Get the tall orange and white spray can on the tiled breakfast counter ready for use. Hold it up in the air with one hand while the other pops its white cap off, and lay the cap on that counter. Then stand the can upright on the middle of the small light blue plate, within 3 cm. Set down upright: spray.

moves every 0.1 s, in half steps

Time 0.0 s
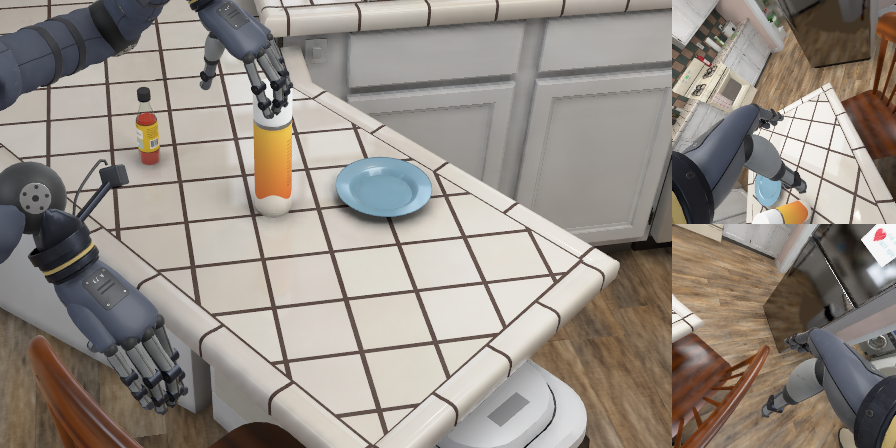C539 R450715452500600500584500445096t515488623i521606624m504606625r487607622l472604602e368688417 L469708576500600500417500555096t515512623i521394624m504394625r487393622l472396602e414715635

hold
L497502501498498499500
L494504504496498498500
L488508508493494497500
L479514512488490497500
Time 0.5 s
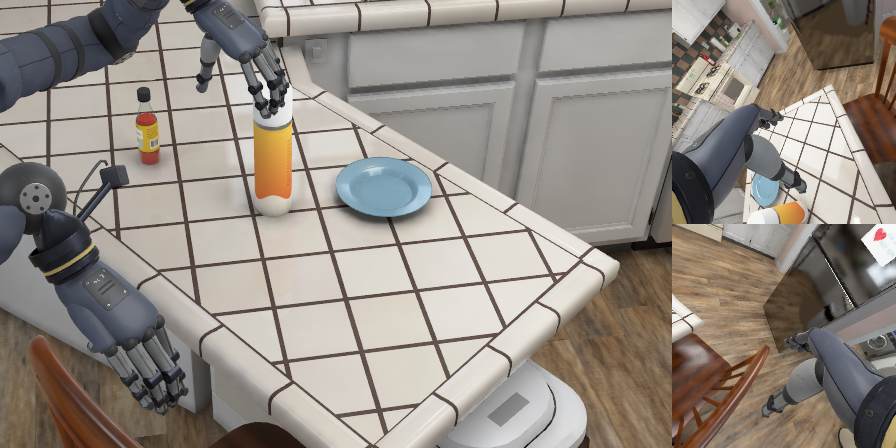C539 R450715452500600500584500445096t515488623i521606624m504606625r487607622l472604602e368688417 L467710577502600496415504552096t515512623i521394624m504394625r487393622l472396602e413719634

L472520518482486496500
L466524522478482494500
L462530525477480494500e453590487
R498500499 L462532526475480493500e440586488
L461532528475478493500e426580488
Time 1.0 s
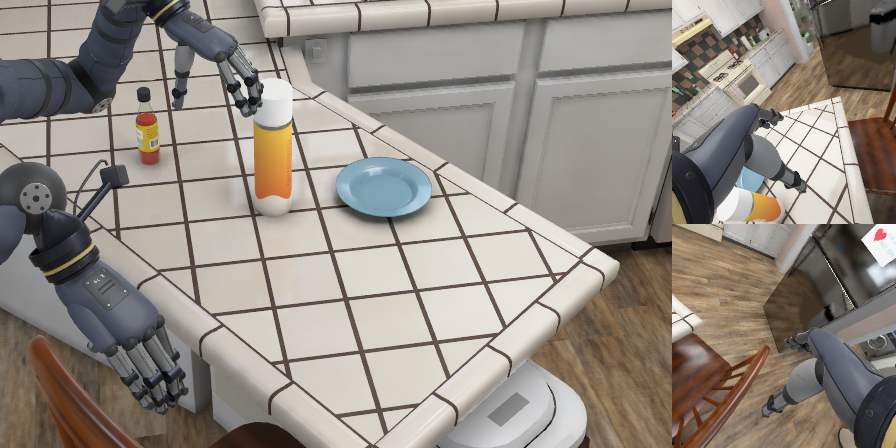C539 R450715452500600500584500445096t515488623i521606624m504606625r487607622l472604602e368688417 L459716582510597477408518536096t515512623i521394624m504394625r487393622l472396602e402741631

L460534530473478492500e417574484
L462534531473478492500e418576473
L465534533475480493500e425576457
L467536533475480493500e432574442
L469536534475480493500
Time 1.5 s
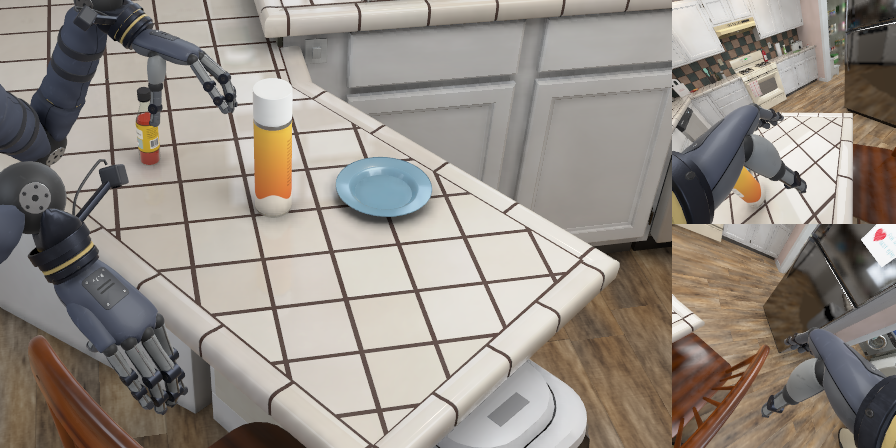C539 R450715452500600500584500445096t515488623i521606624m504606625r487607622l472604602e367688417 L449726591526586455406532507096t515512623i521394624m504394625r487393622l472396602e380762621

L471536535475478493500
L473538534473478492500
L474538537473478492500
L476538538475480493500
L480538539475480493500
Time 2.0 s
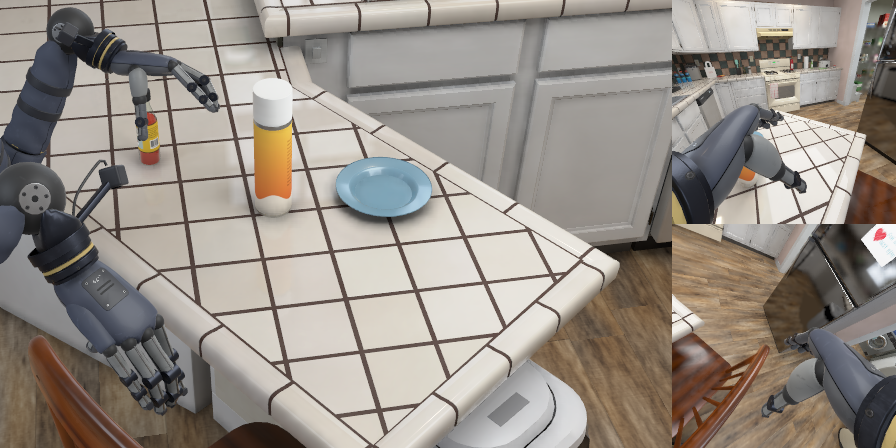C539 R450715452500600500584500445096t515488623i521606624m504606625r487607622l472604602e367688417 L442736601543570442410538479096t515512623i521394624m504394625r487393622l472396602e365777600

L483538541473478492500e485530418
L488538541475478493500e499526420
L492538541475480493500e500518432
L494536537477482494500e497512448
L497530531481484493500
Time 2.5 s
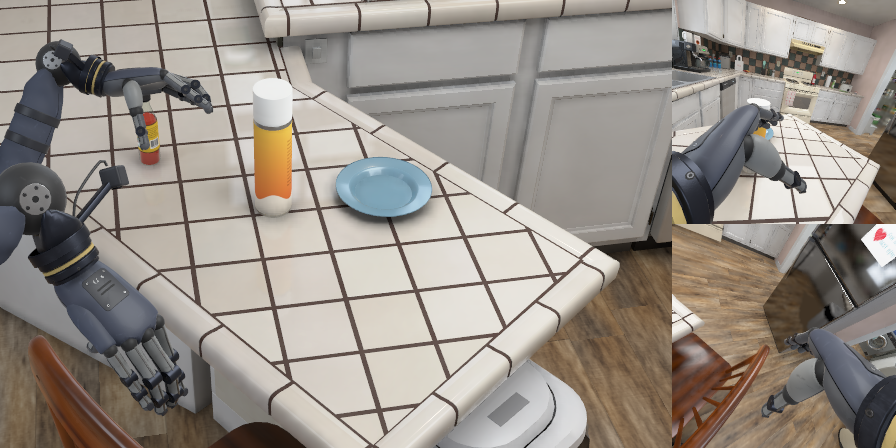C539 R450715452500600500584500445096t515488623i521606624m504606625r487607622l472604602e367688417 L440745611559551438419536454096t515512623i521394624m504394625r487393622l472396602e363783581

L499518522488488497500
R500498500
hold
hold
hold
L499502502498500499500
